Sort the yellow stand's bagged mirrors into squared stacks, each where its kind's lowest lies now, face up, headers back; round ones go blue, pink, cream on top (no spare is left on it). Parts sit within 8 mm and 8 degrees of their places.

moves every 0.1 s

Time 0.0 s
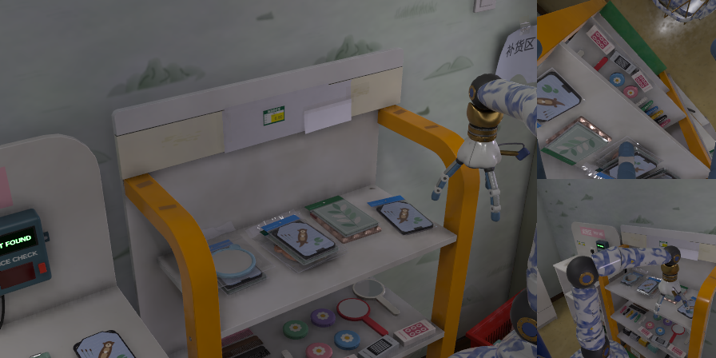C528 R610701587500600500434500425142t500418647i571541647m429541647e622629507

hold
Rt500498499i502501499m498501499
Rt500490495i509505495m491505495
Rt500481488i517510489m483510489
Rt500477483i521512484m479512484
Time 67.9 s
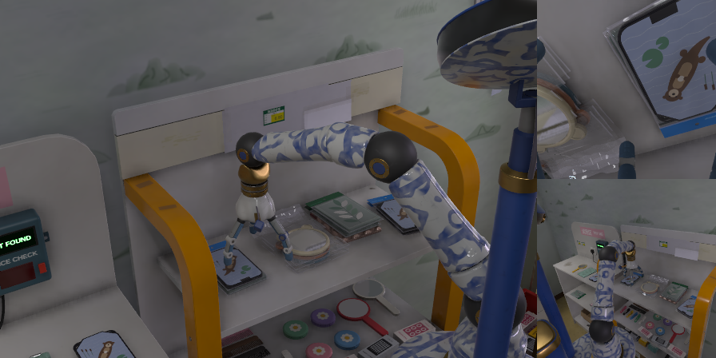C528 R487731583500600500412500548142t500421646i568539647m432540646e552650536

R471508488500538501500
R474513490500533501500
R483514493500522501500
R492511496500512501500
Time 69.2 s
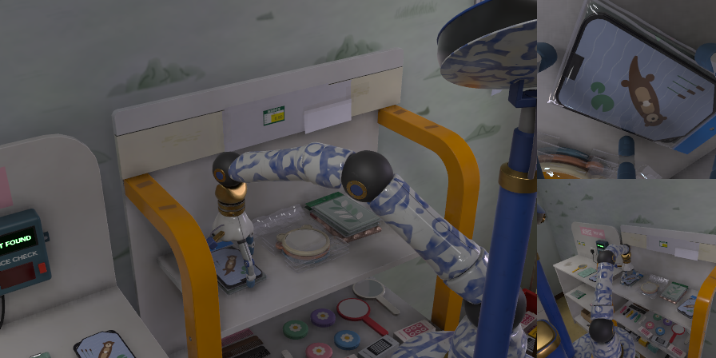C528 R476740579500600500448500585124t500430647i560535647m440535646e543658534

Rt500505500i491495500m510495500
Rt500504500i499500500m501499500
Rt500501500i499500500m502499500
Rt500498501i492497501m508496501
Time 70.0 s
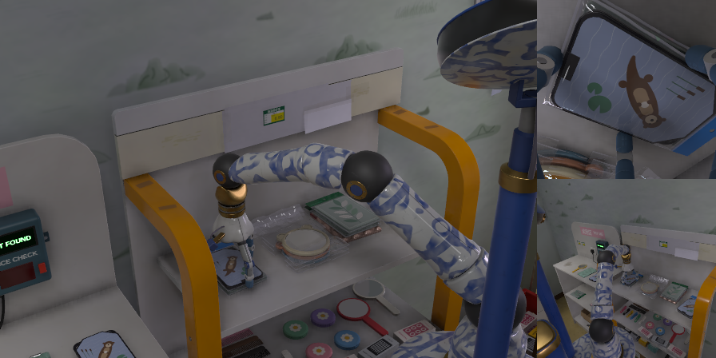C528 R476741579500600500448500585109t500435648i555529647m446528646e543658534

R500495500m517494500
R501491500
R501487500
R500484500
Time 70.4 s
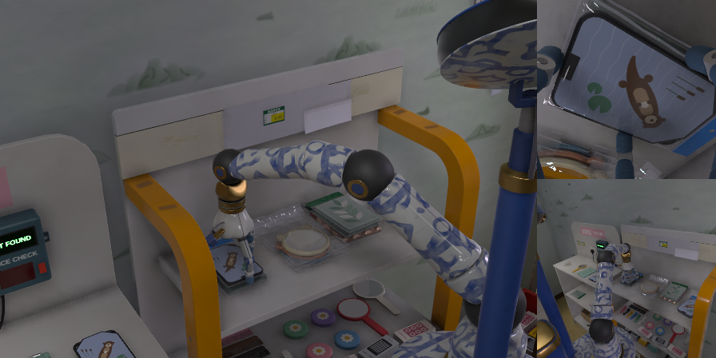C528 R477737579500600500448500585109t500435648i555529647m446528646e543657534

R500486500
hold
hold
hold
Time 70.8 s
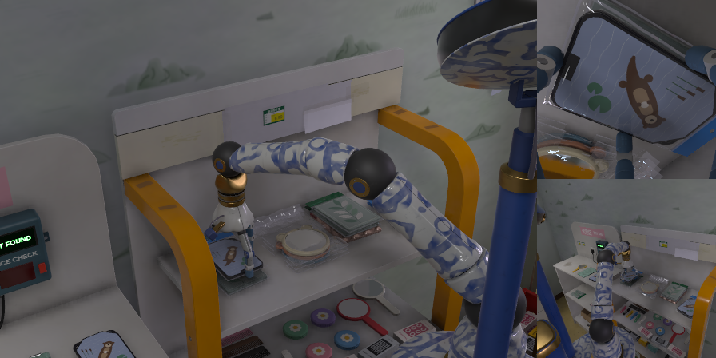C528 R477734579500600500448500585109t500435648i555529647m446528646e544656534

R504495502
R511490506
R525491514
R538494522500502500500e521482501
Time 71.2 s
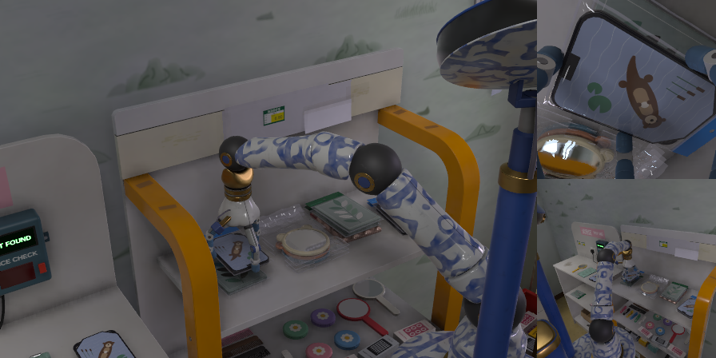C528 R482731582500600500448500585109t500435648i555529647m446528646e548653534

R547497526e524481502
R551499528500502500500e526482504
R554499530500503500500e525484506
R554500530499503499500
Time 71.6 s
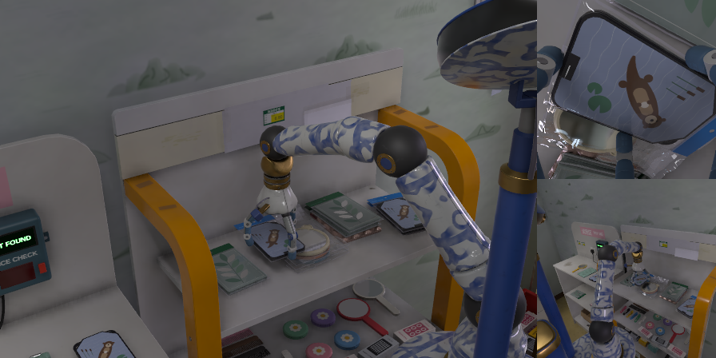C528 R501731592499600500451499587109t500435648i555529647m446528646e559645535

R554500530500502499500m518495500
R553500530500502499500
R553499529500503499500
R553500530500503500500
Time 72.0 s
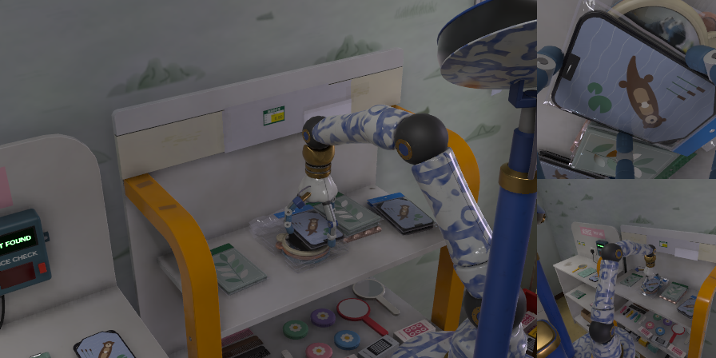C528 R528731606500600500455500589109t500436648i555529647m446528646e568641539

R553500530500502500500
R553499530500502499500
R552499529500503499500
R553500530500503499500
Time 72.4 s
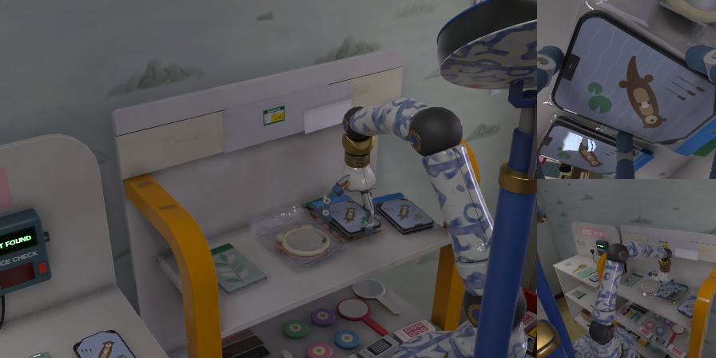C528 R549731616500600499457500590109t500436648i555529647m446528646e576640544

R552500530501502500500
R551500529501503500500i482495500
R551500528
R547502527500502499500
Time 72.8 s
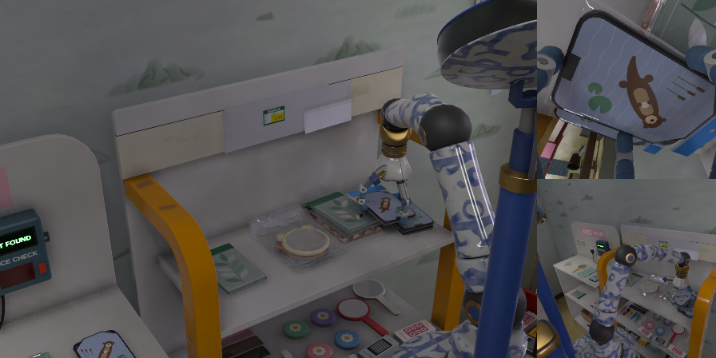C528 R575731630499600500461500592109t500436648i555529647m446529646e582643552

R534507520
R522510512
R510512505501501500500
R503514502
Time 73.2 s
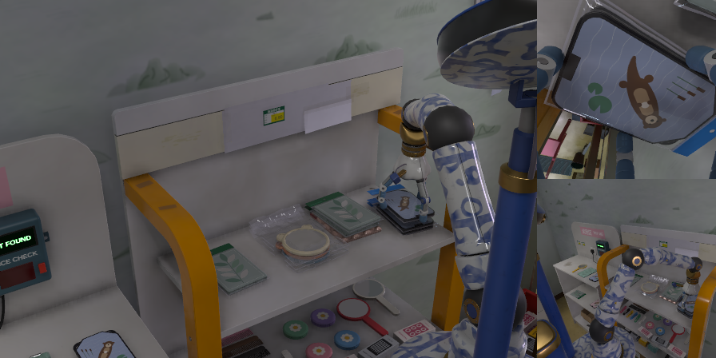C528 R586735636499600500463500593109t500436648i555530647m446529646e585646558

R500512500
R499508500e495503501
hold
hold
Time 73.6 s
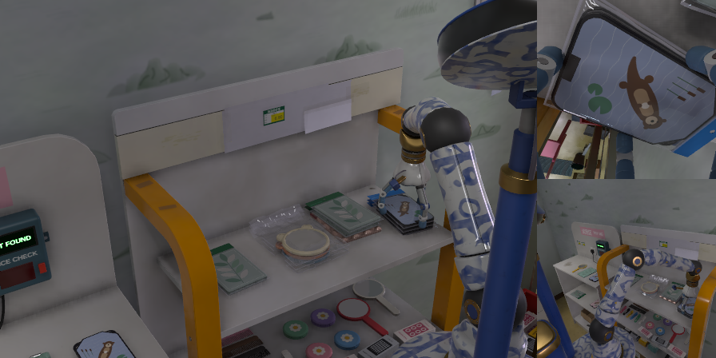C528 R586738636500600500463500593109t500436648i555530647m446529646e583647558

hold
Rt500503501i491497501m509498501
Rt500501500i499500500m500500501
R500499500t500499500i501501500m499500500
R500494500t500498500i501501500m499501500
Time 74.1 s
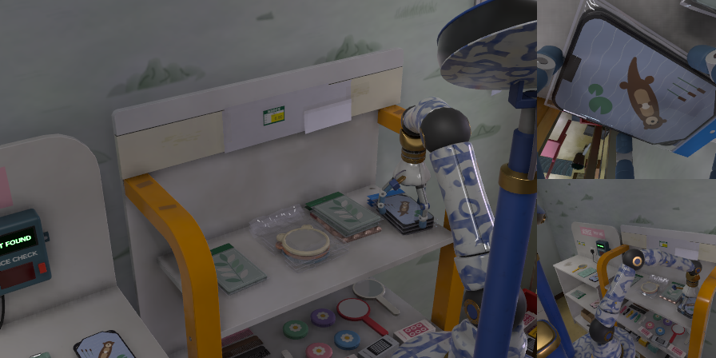C528 R586738636500600500463500593112t500435648i556531646m444529647e583647558

R499486499500497500500t500497500i502501500m499501500
R496481499500493499500t500497500i502501500m498502500
R490485499500483499500t500493499i507505500m493506500
R485492498499474500500t500488499i510507500m489508500
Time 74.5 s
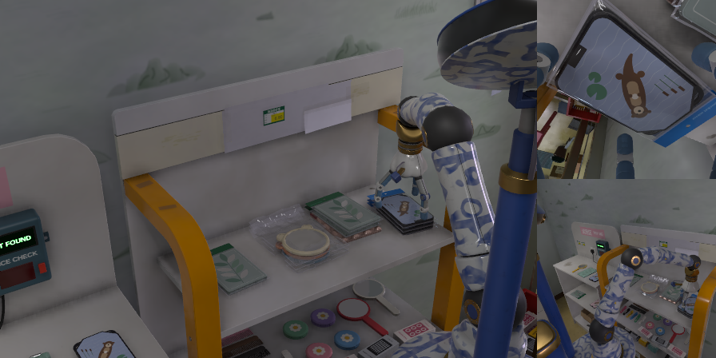C528 R583732636500600500446500584124t500429647i561534647m439533647e584645557

R482496497499467500500t500486498i513509499m486510499
R480498496500463500500t500489498i510507498m490507498
R478499496500461500500
R478500496500461500500
